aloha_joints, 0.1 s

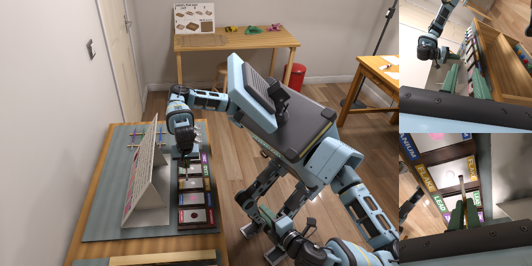R joints 141 34 -94 104 -75 102 9, 486 -169 119, -9 -16 -98, 87 -49 0, 8. L joints 70 72 -24 114 -29 71 -149, 416 231 192, -13 -97 -21, -12 22 -97, 28. Torso joints 259. Base. Camera 887 565 972, -42 -65 -63, -83 55 -1
[1.220, 1.248, -0.417, 1.994, -0.504, 1.240, -2.604, 0.26, 2.467, 0.594, -1.645, 1.818, -1.308, 1.776, 0.165, 0.07, 0.259, 0.000, 0.000, 0.000]

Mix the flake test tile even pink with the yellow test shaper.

[1.220, 1.248, -0.417, 1.994, -0.504, 1.240, -2.605, 0.26, 2.458, 0.587, -1.645, 1.850, -1.309, 1.763, 0.202, 0.06, 0.259, 0.000, 0.000, 0.000]
